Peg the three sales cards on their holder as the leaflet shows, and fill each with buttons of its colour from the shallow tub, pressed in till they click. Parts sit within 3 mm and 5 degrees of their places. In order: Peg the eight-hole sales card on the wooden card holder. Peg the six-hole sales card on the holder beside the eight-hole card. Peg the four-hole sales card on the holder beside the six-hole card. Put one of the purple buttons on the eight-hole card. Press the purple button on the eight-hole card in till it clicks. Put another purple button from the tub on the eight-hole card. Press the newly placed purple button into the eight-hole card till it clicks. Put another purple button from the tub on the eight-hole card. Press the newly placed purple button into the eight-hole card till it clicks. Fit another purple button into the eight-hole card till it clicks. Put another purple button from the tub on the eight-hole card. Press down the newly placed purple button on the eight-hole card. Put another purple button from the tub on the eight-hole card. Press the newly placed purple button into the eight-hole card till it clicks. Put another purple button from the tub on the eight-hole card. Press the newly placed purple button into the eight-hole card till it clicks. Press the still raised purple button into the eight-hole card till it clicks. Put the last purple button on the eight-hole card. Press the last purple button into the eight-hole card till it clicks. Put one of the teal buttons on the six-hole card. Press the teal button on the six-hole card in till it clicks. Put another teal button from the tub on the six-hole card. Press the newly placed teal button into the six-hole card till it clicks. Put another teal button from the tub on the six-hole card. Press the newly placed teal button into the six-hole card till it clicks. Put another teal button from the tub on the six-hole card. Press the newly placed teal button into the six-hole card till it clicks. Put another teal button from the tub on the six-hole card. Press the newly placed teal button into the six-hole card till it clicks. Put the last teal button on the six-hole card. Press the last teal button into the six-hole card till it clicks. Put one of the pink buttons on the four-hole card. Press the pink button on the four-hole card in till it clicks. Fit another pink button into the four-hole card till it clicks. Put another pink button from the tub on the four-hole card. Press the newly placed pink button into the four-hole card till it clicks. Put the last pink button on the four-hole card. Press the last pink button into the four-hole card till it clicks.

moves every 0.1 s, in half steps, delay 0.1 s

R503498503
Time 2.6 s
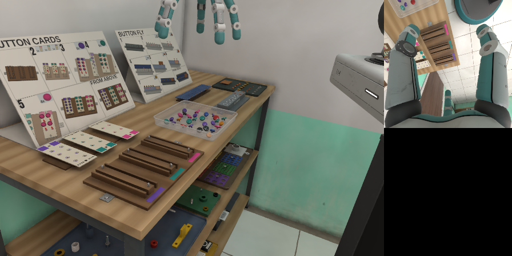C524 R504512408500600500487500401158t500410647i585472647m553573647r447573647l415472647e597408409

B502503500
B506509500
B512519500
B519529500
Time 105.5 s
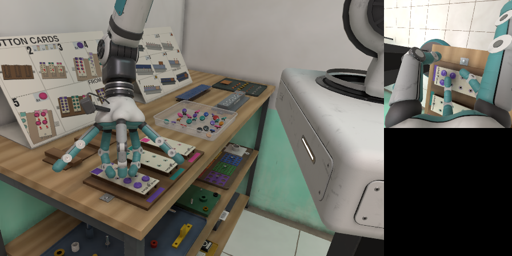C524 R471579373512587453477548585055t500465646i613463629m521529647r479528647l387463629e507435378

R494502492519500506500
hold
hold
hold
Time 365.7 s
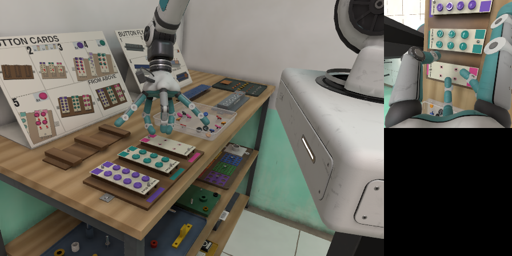C524 R487576423511588454478548585057t500463647i611464631m521529647r478530647l387464629e520441402

R523498555506462502500
R523498555506462502500
R522498557508462502500
R523500555508462502500
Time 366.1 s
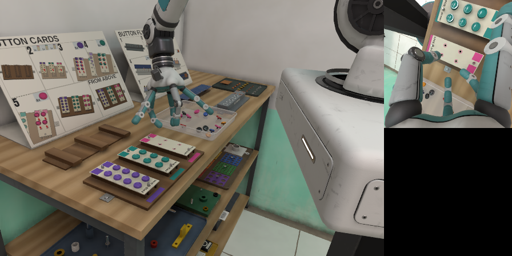C524 R492576436521590462454543577057t500463647i611464631m521529647r478530647l387464629e520444405

R523500555507462504500
R523498555507464504500
R524498558505464504500
R524500558505462504500
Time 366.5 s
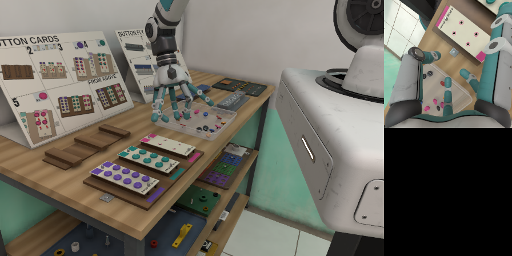C524 R497576450528592474431538561057t500463647i611464631m521529647r478530647l387464629e522446408

R522500557505462506500
R522498557505462506500
R524498558505462506500
R521498559505462506500
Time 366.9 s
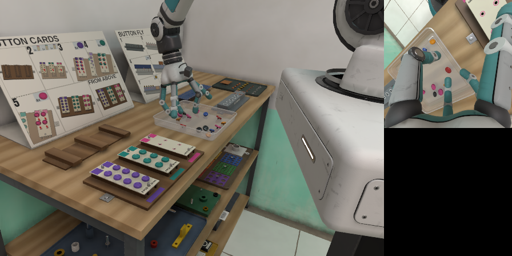C524 R501576462530594483416534542057t500463647i611464631m521529647r478530647l387464629e523448410

R521498559504464508500
R523502560504464508500
R523502560504462508500
R519504558503462505500
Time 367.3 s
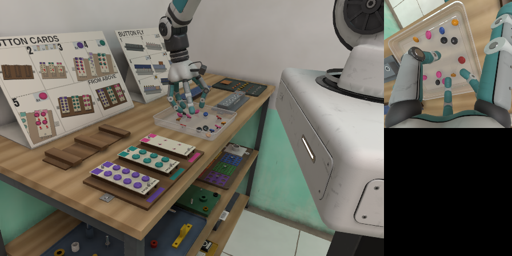C524 R506577477528596495405528515057t500463647i611464631m521529647r478530647l387464629e527450414

R518506556503464505500
R517514547502468507500
R513516538501474504500
R511520524501486503500
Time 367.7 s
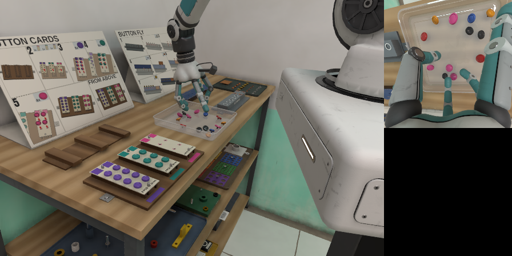C524 R509580488525597501403525492057t500463647i611464631m521529647r478530647l387464629e529454417

R506522514
R503514505
R502504501
hold
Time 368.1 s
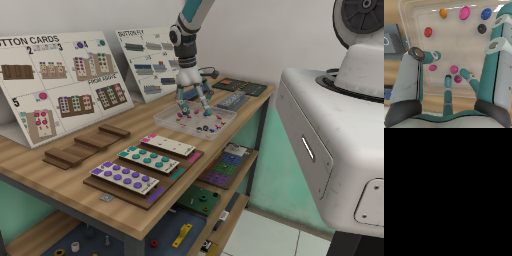C524 R510584490524597502403524490057t500463647i611464631m521529647r478530647l387464629e529457419

hold
R505500497502502488500
R509502499502504480500
R507510498501502484500
R504516499
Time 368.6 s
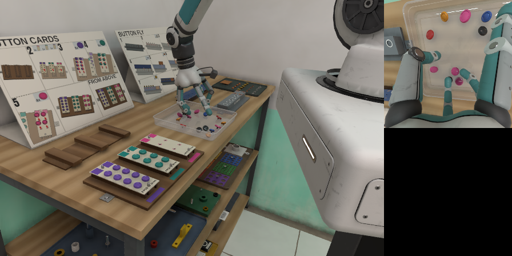C524 R511584491531595502405531492057t500463647i611464631m521529647r478530647l387464629e527460419

R503518499
R501514496t500502500i502499498m499499500r501498500
R499508497r501499500
R497504497t500503499i500500499m498498499r501498499l503501503
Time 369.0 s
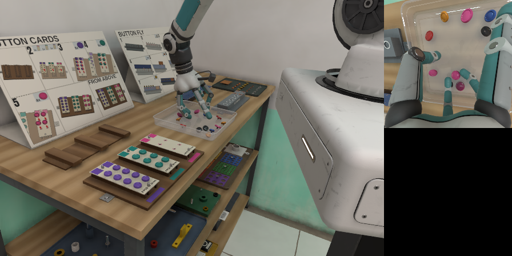C524 R511588491534594502406534492057t500463647i611464631m521529647r479530647l387464629e526463420

R497502497t500503500i502499498m499498500r501498500l500499500
R496500499t500505500m497495500r503496500l499500500
R496502499t500508501m495493501r505494501
R497502497t500510500m494491500r506492500
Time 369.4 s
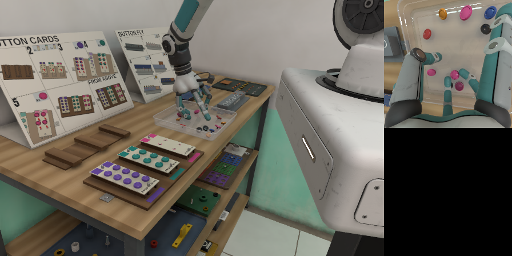C524 R510588491534594502406534492050t500467646i610464632m520527646r480526646l387463629e526464420

Rt500503499i501500499m499498499r501499499l501500501
Ri498501501l502500501
Rt500503499i497501502m496498499r503498499l502500502
Ri498501502r504497500l503501502
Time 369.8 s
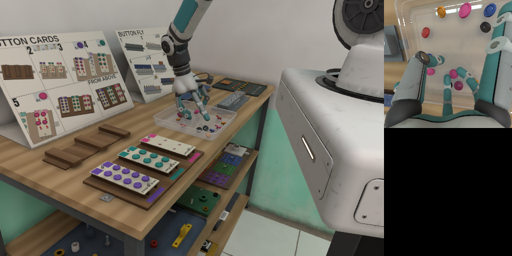C524 R510589490534594502406534492039t500474646i611464631m518521646r482522646l389464631e525464420

Rl505502504
Ri501499499m497498499l504501503
Rl504501503
Rl503501502
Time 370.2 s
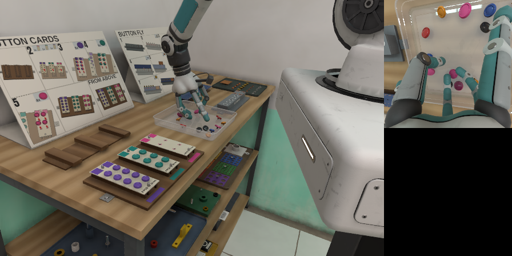C524 R510589490534594502406534492032t500478646i608465634m516519647r483520646l394465634e525464420

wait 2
Ri500501500
hold
R501496498i499501501
Ri498501502
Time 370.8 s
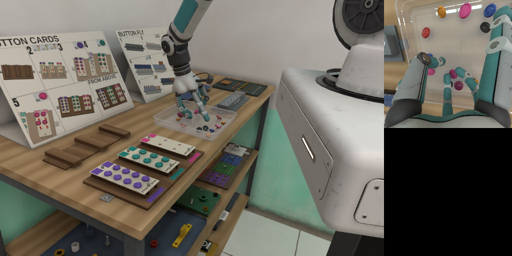C524 R510589490534594502406534492031t500478646i607465634m515518646r485519646l397466637e525464420

R501492498
R503486499i499500500
R503476499t500501500i501499499
R503470499i502499498
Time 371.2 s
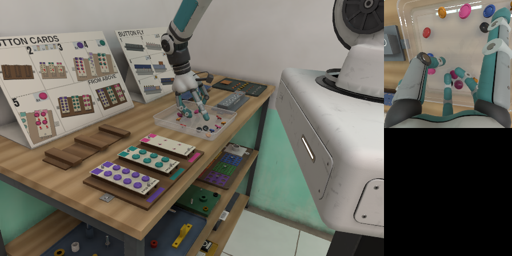C524 R510588491534594502406534492030t500478646i606466636m514519646r486519646l397466637e526463420

R501476498t500499501i509497492m500501501r500500501l491497493
Rr500500501
Rt500501500i505498495m499499500r501499500l495499496
Rt500500501i504499496m499499500r501499500l497499497
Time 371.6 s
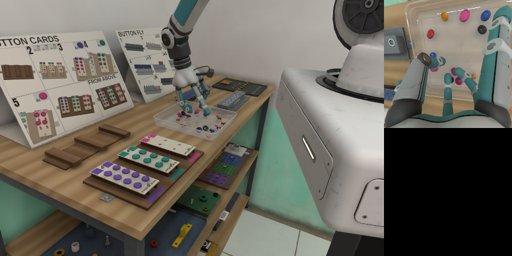C524 R510584491534594502406534492031t500478646i609465633m514519646r486519647l391464632e526461419

Rt500501499i503499497r501499499
R503494497t500497500i502499498m502502500r499502500
R503488497t500490500i502499498m506507500r495507500
Rt500486501i504499496m508511501r492511501
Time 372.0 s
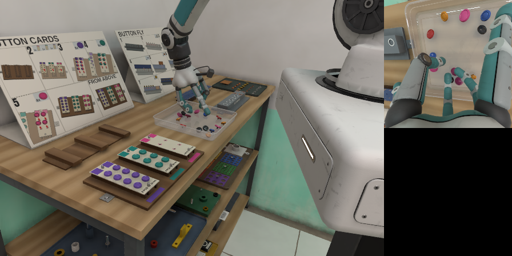C524 R510583491534594502406534492029t500478646i610464632m513519646r487518646l388464630e526461419

Rt500488500i504499496m507509500r493510500
Rt500493500m504506500
hold
Ri503499498
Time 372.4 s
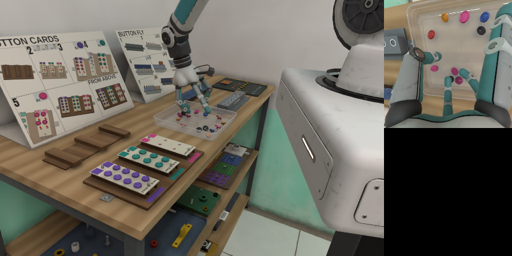C524 R510583490534594502406534492055t500464646i610464632m521528646r479529647l388464629e526460419

hold
Ri503499497
hold
R502496501
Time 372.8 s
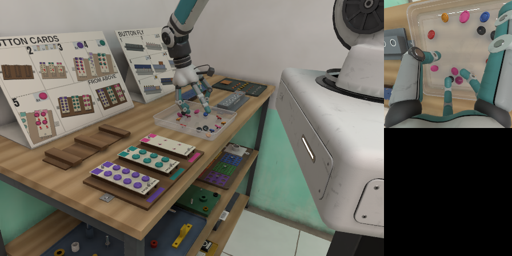C524 R510582490534594502406534492057t500463647i613463629m521529646r479530646l388464629e526460419

R506494508501498496500
R513490519501494490500
R519490533503488484500
R524494545504484480500
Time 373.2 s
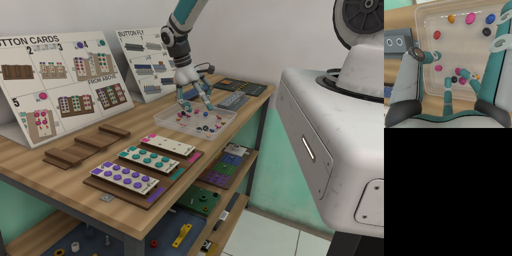C524 R511581494538592504408539489057t500463647i613463629m521529646r479530646l388464629e526461419

R524498543504486480500
R520500536503488482500
R514502523504490487500
R508504513502494492500
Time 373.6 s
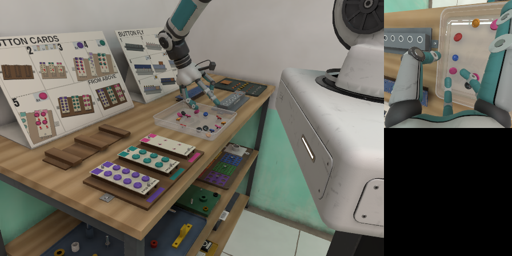C524 R516581503550586511416552481057t500463647i613463629m521529646r479530646l388463629e525470422

R505502506
hold
R503498497
hold
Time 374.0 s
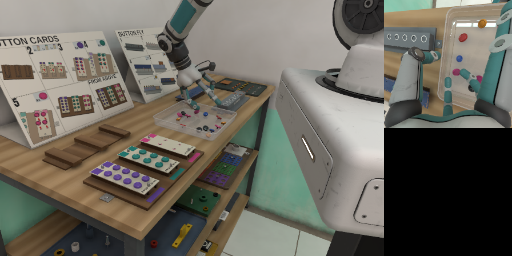C524 R517582504551585512417553480057t500463647i613463629m521529646r479530646l388463629e525472422

R503500497
R507512498
R511522499
R508522500
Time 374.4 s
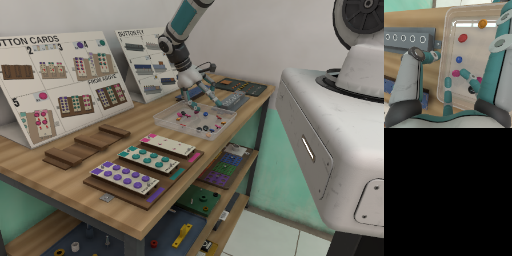C524 R518585504551585511417553480057t500463647i613463629m521529646r479530646l388463629e525473423

R504514499t500502500m499499500r501499500
R501508498t500501500m500499500r500499500
R497504497t500503499i497501503m499498499r501498499l502501502
R495502496t500501500i499500500m500499500r500499500l499500500
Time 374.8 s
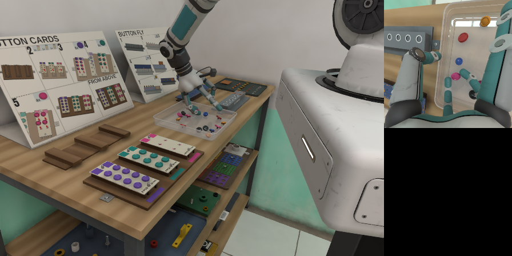C524 R518587504551585512417553480055t500465647i613463629m521529646r479529646l388463629e525475423

R497502497t500504500m498497500r502497500
R497502497t500507501i501500499m496495501r504494501
R495502496t500510500m494492500r506492500
Rt500510500m493491500r507491500
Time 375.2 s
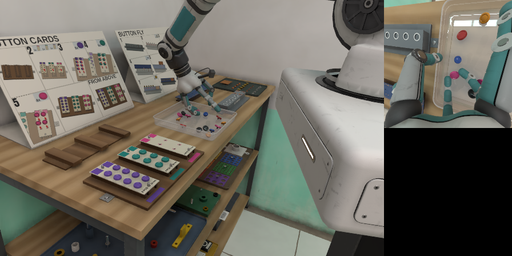C524 R517588504551585512417553481046t500470647i612463629m519525647r481525647l387463629e524476423

Rt500500499i498500502m499500499r501501499l502500502
Rt500497499i495501504l504501503
Ri494502505l504501504
Rt500504499i494502505m496498499r504497499l504501503
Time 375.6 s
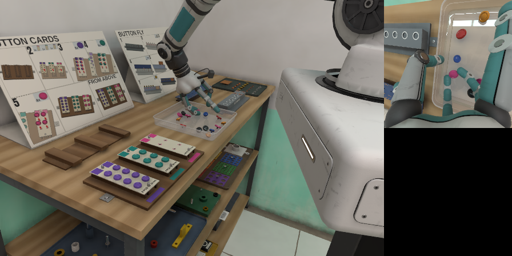C524 R516588504551585512417553481042t500473646i610464631m518523646r482523646l390464631e524477423

Rl505502504
Ri497501503l504501503
R503496499t500502500i498501502l504501503
R503492499
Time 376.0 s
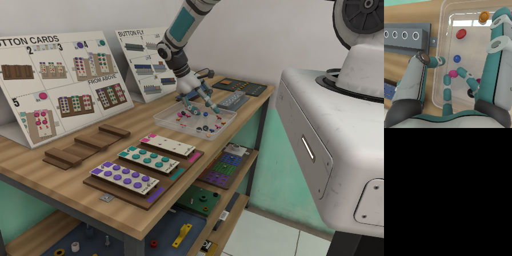C524 R516588504551585512417553480036t500477645i606466635m518521646r482521646l394465635e524477423

R501486496
R501476496
R501468498
R503476499
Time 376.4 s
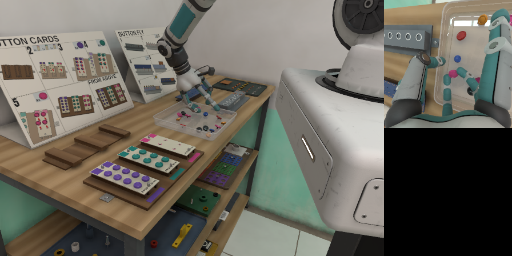C524 R516585504551585512417553480035t500478645i605466636m518521646r482521646l396466636e524474423

hold
hold
R501498498
hold
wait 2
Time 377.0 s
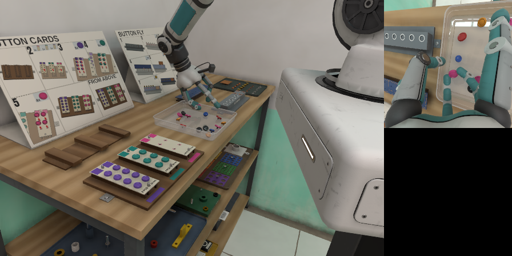C524 R516583504551585512417553480035t500478645i605466636m518521646r482521646l396466636e524473422

hold
R499476489500498500500
R497458476499494502500
R491454453500484506500
R490464430497474510500
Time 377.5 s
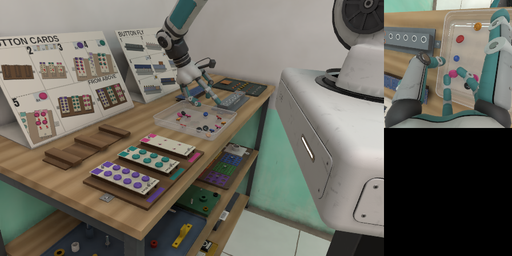C524 R515577499549586514418551476035t500478645i605466636m518521646r482521646l396466636e525462419

R486476412496470513500
R484488405493468515500
R482496402492468512500
R482498402492468512500
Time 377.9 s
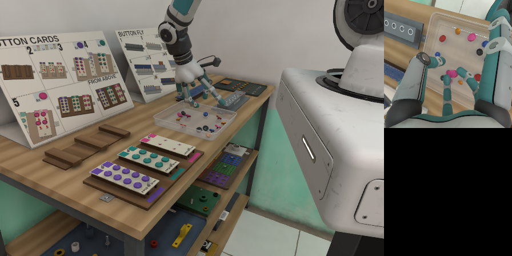C524 R512574483538590521421543457035t500478645i605466636m518521646r482521646l396466636e526447411

R482500402492468512500
R482498404490468512500
R482500404488468511500
R482500404488468511500
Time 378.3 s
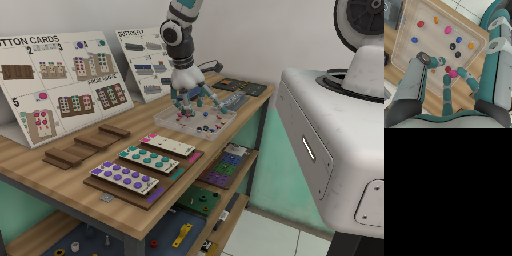C524 R507575462525594523430534437035t500478645i605466636m518521646r482521646l396466636e527435400

R480500404488466511500
R478500403486466510500
R479504406487468508500
R478508409487470508500
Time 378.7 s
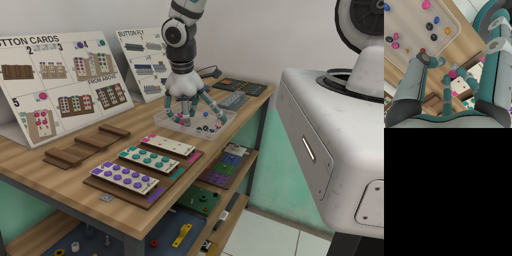C524 R502575442513597519447523419035t500478645i605466636m518521646r482521646l396466636e528427391

R481514421487472507500
R486522437490478505500
R492526460492488504500
R498524479
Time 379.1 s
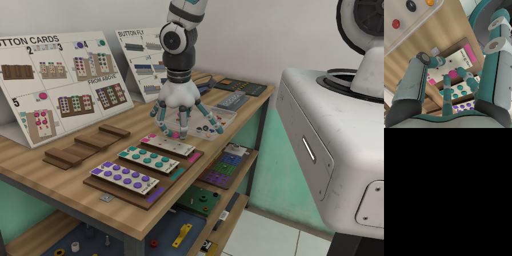C524 R498579426506599514462515409035t500478645i605466636m518521646r482521646l396466636e526425386

R500514492
R501504498500500500500
hold
hold
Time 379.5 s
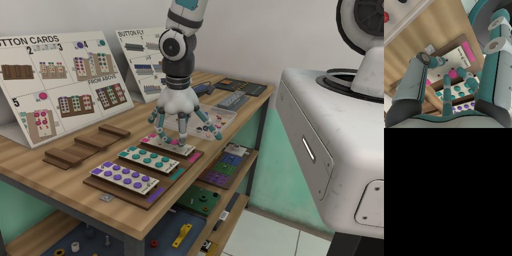C524 R498582424506599513462514408035t500478645i605466636m518521646r482521646l396466636e524427387

hold
hold
R502500501
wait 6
R502498501
R502500501
R502508501
R502514501
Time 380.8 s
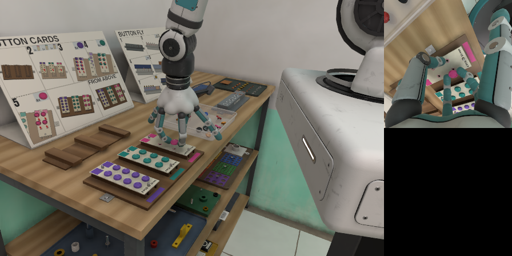C524 R498582425506599513462514408035t500478645i605466636m518521646r482521646l396466636e524427388

R502512501
R503508499
hold
R503500499
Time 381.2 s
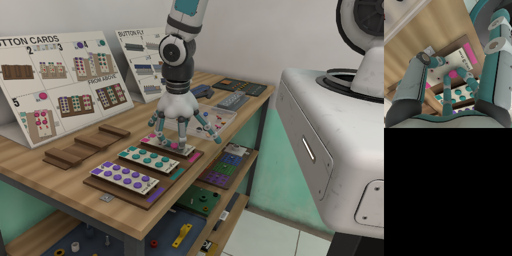C524 R498585425506599513462514408035t500478645i605466636m518521646r482521646l396466636e522429389

R502498501t500497501i502499498m498500500r502501500l497499498
Rt500494501i506498495m499502500r501502500l493498495
Rt500493501i508497493m500503500r500503500l492498493
Rr501503500
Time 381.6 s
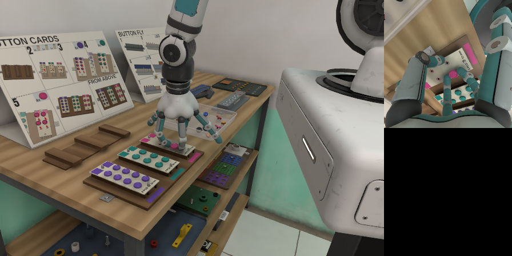C524 R498585425506599513462514408040t500473646i609465633m518522647r482522646l391464633e522429389

Rm499503500r501503500
R502498501t500497500m500504500r500504500l498499498
R503498503t500495500m501506500r498506500
R505498506t500497500m500504500r499504500
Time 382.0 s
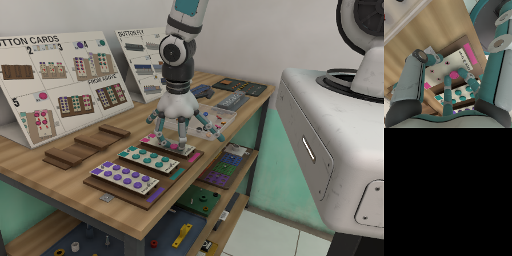C524 R498585425506599513462514408048t500469646i612463630m519526647r481526647l387463629e522429389

R506496508t500495500m502506500r497506500
R504494508t500494500m505508500r495508500
Rm504505500r496505500
R502498501m503501500r498502500
